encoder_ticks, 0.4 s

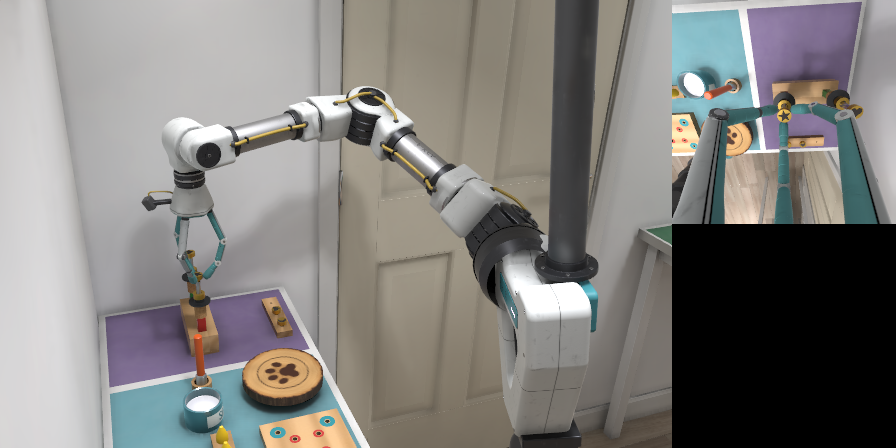R joints 132 47 -122 90 113 -85 138, 647 -338 982, 0 0 -100, -22 -98 0, 23, tips 0 -18 199, 16 10 199, -15 8 200. Torso joints 259. Base. Camera 348 857 1664, 1 -91 -42, -100 -2 2
3549,2579,655,3074,3334,1083,3619,23,0,-18,199,16,10,199,-15,8,200,259,0,0,2048

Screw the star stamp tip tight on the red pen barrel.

3505,2600,726,3076,3299,1046,2997,28,0,-21,200,18,11,199,-18,10,200,258,0,0,2048
